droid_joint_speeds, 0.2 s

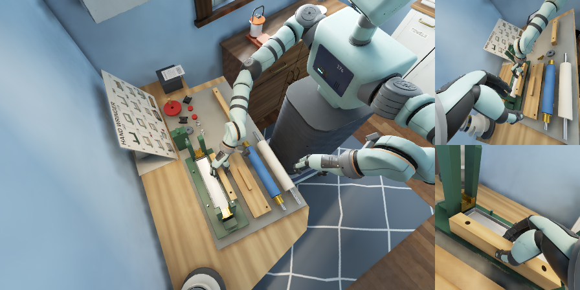R joints 86 8 -66 49 62 -56 88, 651 136 65, 1 41 -91, 100 1 2, 20, tips 13 24 104, 17 56 105, 3 57 105. L joints 109 105 -79 113 139 -74 13, 451 313 316, 0 0 -100, -76 65 0, 41, tips 13 -12 105, 18 -66 106, 3 -65 105. Torso joints 214. Base. Camera 740 396 875, -14 -43 -89, -91 41 -6

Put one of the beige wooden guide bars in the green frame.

[-0.04, -0.04, -0.02, -0.06, -0.05, 0.07, -0.03, 0.93, 0.000, 0.000, 0.000, 0.000, 0.000, 0.000, 0.000, 0.000, 0.000, 0.00, 0.00, 0.00, 0.00, 0.00, 0.00, 0.00, 0.49, 0.000, 0.000, 0.000, 0.000, 0.000, 0.000, 0.000, 0.000, 0.000, 0.000, 0.000, 0.000, 0.00]
